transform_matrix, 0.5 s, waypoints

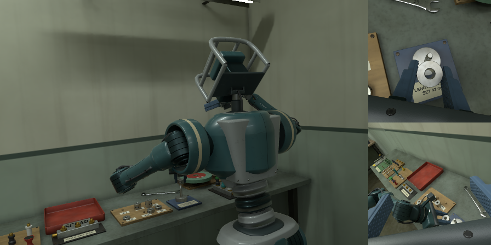R 411 -151 1333, 53 79 -32, 79 -59 -16, 110. L 462 1 977, 50 -27 -82, -48 -88 -1, 33. Base. Camera -689 662 1365, 85 -52 -7, -52 -85 -6
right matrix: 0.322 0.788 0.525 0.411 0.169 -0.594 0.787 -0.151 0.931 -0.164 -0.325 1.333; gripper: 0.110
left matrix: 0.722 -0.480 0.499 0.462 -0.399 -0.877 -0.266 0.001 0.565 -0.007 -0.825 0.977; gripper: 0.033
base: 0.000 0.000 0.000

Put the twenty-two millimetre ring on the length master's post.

right matrix: 0.322 0.788 0.525 0.411 0.169 -0.594 0.787 -0.151 0.931 -0.164 -0.324 1.333
left matrix: 0.722 -0.480 0.499 0.490 -0.399 -0.877 -0.266 -0.014 0.566 -0.007 -0.824 0.962; gripper: 0.024
